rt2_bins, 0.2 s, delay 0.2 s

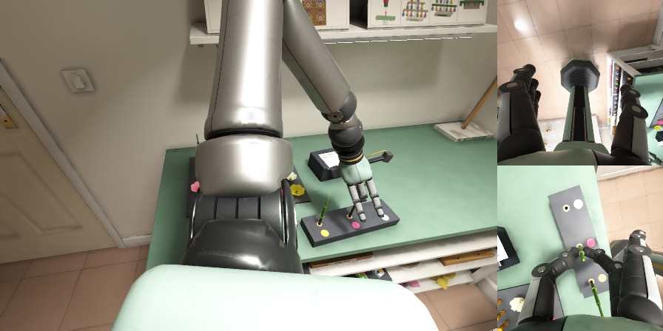R -237 -561 144, -42 2 -91, -9 99 6, 2, tips 0 -9 145, 23 82 144, 0 11 146, -23 82 144. L 484 33 334, 0 0 -100, 0 -100 0, 126, tips 0 76 145, 23 -74 147, 0 -74 147, -23 -74 147. Base. Head -86 41. Camera 58 -87 644, 5 -75 -65, -100 -7 0

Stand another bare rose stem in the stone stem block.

0 128 128 125 128 128 128 255 128 128 128 128 128 128 128 128 128 128 128 128 128 128 128 128 128 128 0 128 128 128 128 128 128 128 128 128 128 128 128 128 128 128 128 128
